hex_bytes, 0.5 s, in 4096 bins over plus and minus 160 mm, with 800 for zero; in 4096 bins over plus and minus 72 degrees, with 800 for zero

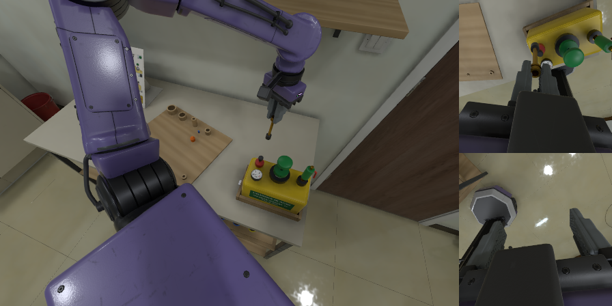R 652 283 -250, 0 100 0, 67 0 -74, 94. L 131 388 392, 0 100 1, 62 1 -79, 15. Base. Head 48 56. Camera 748, 0 83 56, 100 0 0

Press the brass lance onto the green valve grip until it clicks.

8008008008008008000008F8D4C6697FA808941FEC800800800800800
